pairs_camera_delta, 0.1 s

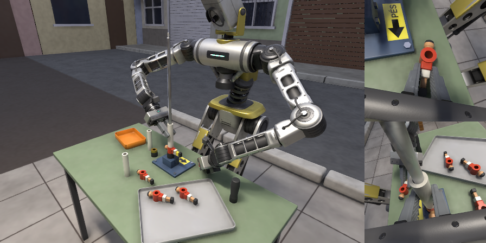R -52 51 949, 57 77 -29, -71 29 -64, 23. L 100 196 984, -24 37 90, 94 -14 31, 19. Base. Camera 1224, 1 -91 -41

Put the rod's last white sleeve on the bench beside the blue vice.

R: position x=+0 y=-15 z=-7 rotation rx=+0.0 ry=+0.1 rz=+0.0 grip=-6 | L: position x=+0 y=+0 z=+0 rotation rx=+0.0 ry=+0.0 rz=-0.1 grip=+32
